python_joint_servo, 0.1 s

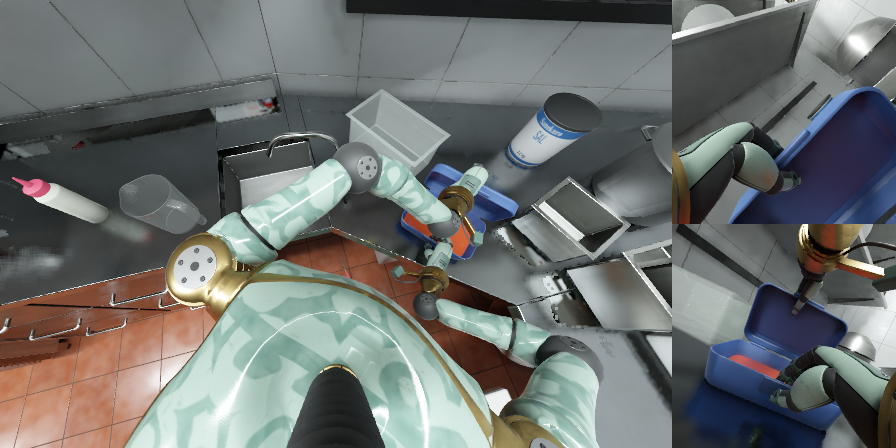R joints 57 36 61 114 -31 86 -40, 405 -94 882, 57 26 -78, 82 -29 50, 5, tips 13 34 104, 18 51 105, 4 52 105. L joints 96 -15 51 72 22 69 -56, 535 -90 1013, 64 -6 -76, -76 8 -65, 7, tips 13 -26 105, 18 -47 107, 3 -44 106. Torso joints 757. Camera 107 27 1473, 33 20 -92, 52 -86 0
right.servo_j([0.995, 0.627, 1.068, 1.984, -0.533, 1.507, -0.692])
right.gripper.move(0.005)
right.move_thumb(0.013, 0.034, 0.104)
right.move_index(0.018, 0.051, 0.105)
right.move_middle(0.004, 0.052, 0.105)
left.servo_j([1.683, -0.262, 0.882, 1.264, 0.382, 1.197, -0.976])
left.gripper.move(0.007)
left.move_thumb(0.013, -0.026, 0.105)
left.move_index(0.018, -0.047, 0.107)
left.move_middle(0.003, -0.044, 0.106)
torso.move(0.757)

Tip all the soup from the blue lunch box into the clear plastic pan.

right.gripper.move(0.000)
right.move_thumb(0.013, 0.039, 0.102)
right.move_index(0.018, 0.047, 0.104)
right.move_middle(0.004, 0.050, 0.104)
left.servo_j([1.683, -0.262, 0.882, 1.263, 0.383, 1.194, -0.977])
left.gripper.move(0.000)
left.move_thumb(0.015, -0.045, 0.099)
left.move_index(0.017, -0.033, 0.101)
left.move_middle(0.003, -0.042, 0.103)
